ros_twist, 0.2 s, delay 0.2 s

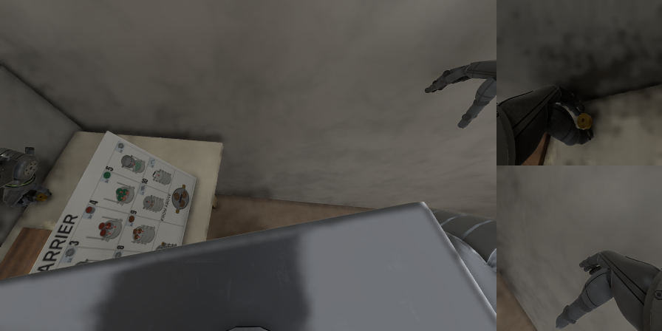R 323 -465 336, 0 0 -100, 100 0 0, 81, tips 13 -11 103, 18 89 104, 3 90 105, -11 90 102, -24 88 86. L 422 648 19, 0 0 -100, 29 -96 0, 33, tips 13 -17 105, 20 -62 105, 6 -62 106, -8 -34 55, -18 -34 49. Base. Camera 115 -11 615, 45 -8 -89, -17 -98 0

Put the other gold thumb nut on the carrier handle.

right_twist: {linear: {x: 0.000, y: 0.000, z: 0.000}, angular: {x: 0.00, y: 0.00, z: 0.00}}
right_gripper: {position: 0.081}
right_thumb: {thumb_x: 0.000, thumb_y: 0.000, thumb_z: 0.000}
right_index: {index_x: 0.000, index_y: 0.000, index_z: 0.000}
right_middle: {middle_x: 0.000, middle_y: 0.000, middle_z: 0.000}
right_ring: {ring_x: 0.000, ring_y: 0.000, ring_z: 0.000}
right_little: {little_x: 0.000, little_y: 0.000, little_z: 0.000}
left_twist: {linear: {x: 0.000, y: 0.002, z: -0.002}, angular: {x: 0.00, y: 0.00, z: 0.00}}
left_gripper: {position: 0.029}
left_thumb: {thumb_x: 0.000, thumb_y: -0.018, thumb_z: -0.001}
left_index: {index_x: 0.000, index_y: 0.016, index_z: 0.000}
left_middle: {middle_x: 0.000, middle_y: 0.020, middle_z: 0.000}
left_ring: {ring_x: 0.000, ring_y: 0.000, ring_z: 0.000}
left_little: {little_x: 0.004, little_y: 0.006, little_z: 0.006}
cmd_vel: {linear: {x: 0.000, y: 0.000}, angular: {z: 0.00}}
